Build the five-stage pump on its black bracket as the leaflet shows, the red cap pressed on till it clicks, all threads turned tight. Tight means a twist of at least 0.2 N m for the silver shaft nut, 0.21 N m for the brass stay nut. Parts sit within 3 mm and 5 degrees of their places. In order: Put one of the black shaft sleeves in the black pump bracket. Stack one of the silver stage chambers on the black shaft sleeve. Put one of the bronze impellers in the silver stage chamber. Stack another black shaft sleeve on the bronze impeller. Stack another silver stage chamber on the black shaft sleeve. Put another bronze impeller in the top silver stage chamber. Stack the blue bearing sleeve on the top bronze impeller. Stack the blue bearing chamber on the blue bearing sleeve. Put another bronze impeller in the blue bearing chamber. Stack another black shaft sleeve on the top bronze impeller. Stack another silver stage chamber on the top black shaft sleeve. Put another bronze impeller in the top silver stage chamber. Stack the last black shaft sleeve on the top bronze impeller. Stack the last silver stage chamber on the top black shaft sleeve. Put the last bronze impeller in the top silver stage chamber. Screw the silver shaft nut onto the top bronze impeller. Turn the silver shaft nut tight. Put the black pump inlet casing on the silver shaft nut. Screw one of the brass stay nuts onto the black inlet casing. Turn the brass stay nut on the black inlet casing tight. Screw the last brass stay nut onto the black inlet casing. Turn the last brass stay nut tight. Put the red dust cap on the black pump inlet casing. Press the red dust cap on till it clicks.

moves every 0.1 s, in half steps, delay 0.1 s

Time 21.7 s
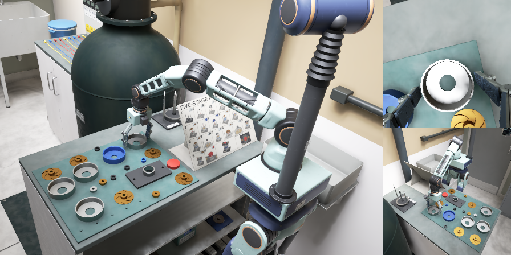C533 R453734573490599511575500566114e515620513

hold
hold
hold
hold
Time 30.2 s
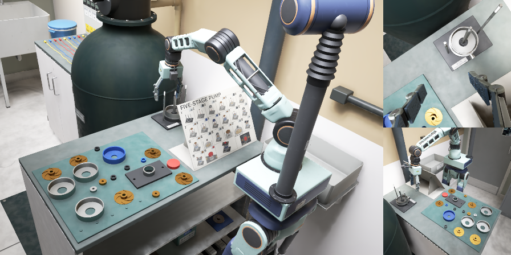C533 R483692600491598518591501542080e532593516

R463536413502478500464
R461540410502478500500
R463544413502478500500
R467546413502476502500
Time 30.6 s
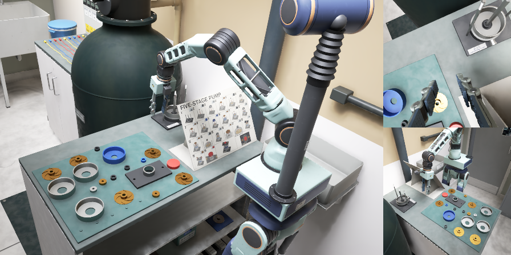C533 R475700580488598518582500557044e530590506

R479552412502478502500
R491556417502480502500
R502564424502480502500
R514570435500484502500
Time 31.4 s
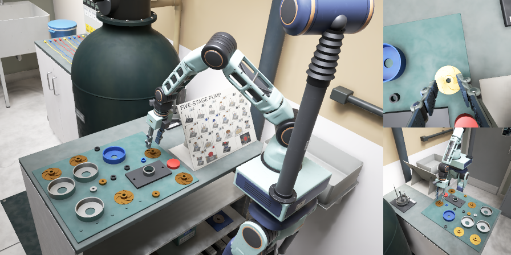C533 R474724556483597518569499573044e528592501

hold
hold
R500524500
R500546500
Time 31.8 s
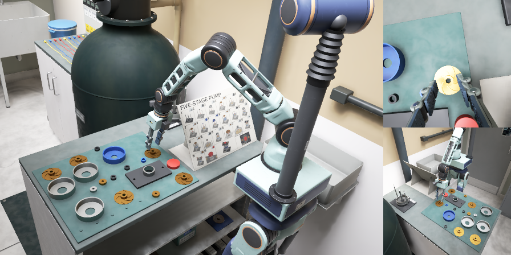C533 R474726557482597518569499573044e527593502

R500546500
R500528500
R502514500
hold
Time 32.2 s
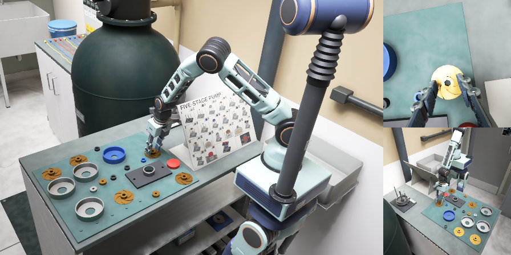C533 R474733556482597517569499572044e525597504

hold
R500502500500500500490
R500502500500500500490
R500502500500500500471
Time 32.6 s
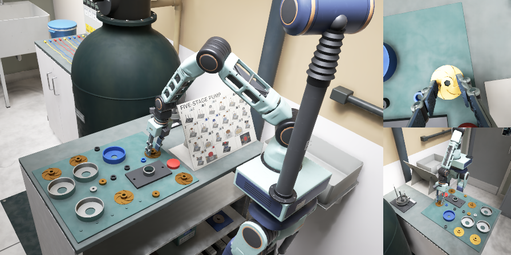C533 R474733557482597517569500572035e525597504

hold
hold
hold
hold
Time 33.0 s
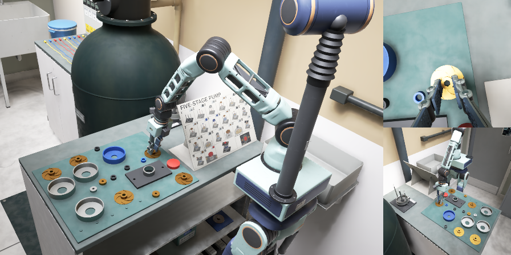C533 R474733557482597517569500572023e525597504

hold
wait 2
R498478500e505490486
R498452502e512476477
R491426513
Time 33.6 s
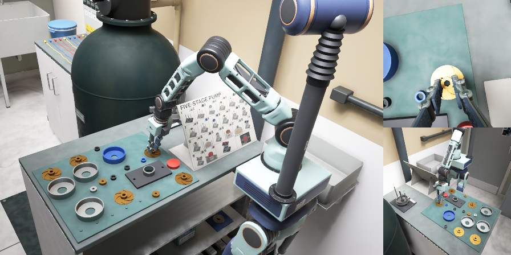C533 R474728557482597517569500573023e526594502

R484412527
R478410544500502500500
R479420556500504500500
R490428569500504500500
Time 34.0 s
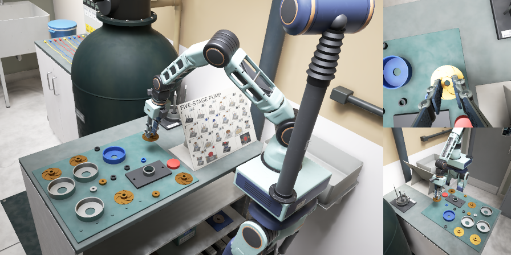C533 R470709565483597517570500572023e530589501

R506432577500504500500
R521436582
R531444583502504500500
R535452583502504500500
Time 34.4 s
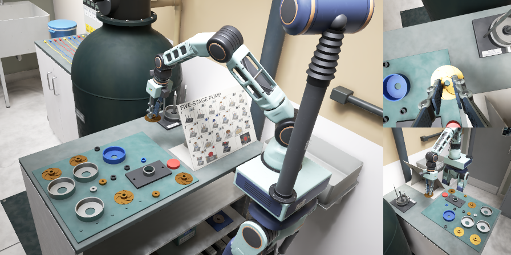C533 R473697581483597518571500570023e533588507

R535456585500504500500e513504539
R537458589500504500500e510510543
R537464589e512512547
R538468592502504502500e514514551
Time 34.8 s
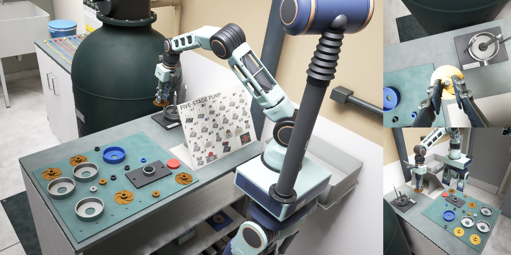C533 R482686602484597518573499568023e537589519

R538472592
R538476594500504500500
R536482593500504500500
R536494595502504500500
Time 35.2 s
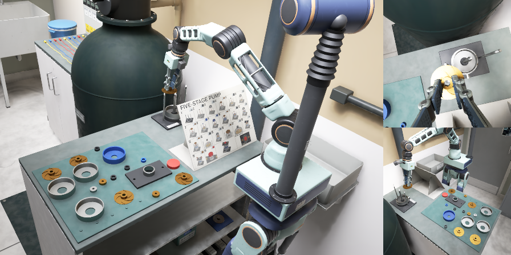C533 R490681623485597518575500566023e540596533

R533506587
R521522560
R509532531
R501522510
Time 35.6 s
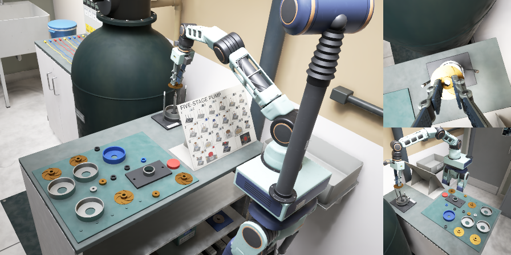C533 R495685637485597519576500565023e542605544

hold
hold
hold
hold
R502520502500502500500
